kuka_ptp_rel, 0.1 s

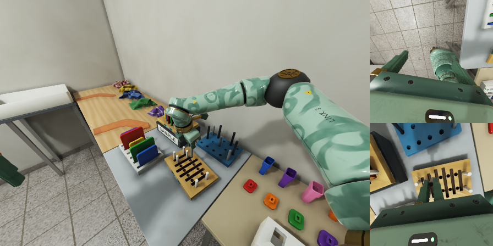R joints 117 31 -116 98 -121 101 -70, 534 -210 131, 7 -29 -95, -98 -22 0, 11. L joints 135 60 -107 111 151 -119 90, 449 301 283, -1 0 -100, 0 -100 0, 110. Torso joints 258. Base. Head -22 35. Camera 182 -33 529, 76 -31 -58, -38 -93 0

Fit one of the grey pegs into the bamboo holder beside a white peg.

R: PTP_REL {A1 -0.59, A2 -0.14, A3 0.03, A4 -0.15, A5 -0.22, A6 -0.37, A7 0.67}
R: GRIP(0.0)
L: PTP_REL {A1 -0.02, A2 0.08, A3 0.00, A4 0.00, A5 -0.02, A6 -0.01, A7 -0.06}
